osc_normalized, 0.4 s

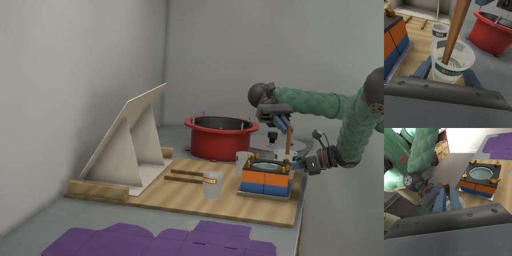R 598 -453 169, -18 91 -37, 98 20 0, 11. L 600 -449 51, 82 -47 -32, -50 -87 0, 68. Base. Camera 1301 1446 576, -20 -96 -21, -98 19 7

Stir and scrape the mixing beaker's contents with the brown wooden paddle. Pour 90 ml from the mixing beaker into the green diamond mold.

[0.015, -0.138, 0.000, 0.000, 0.000, 0.000, 1.00, 0.000, -0.002, -0.001, 0.000, 0.000, 0.000, -0.16, 0.000, 0.000, 0.000]
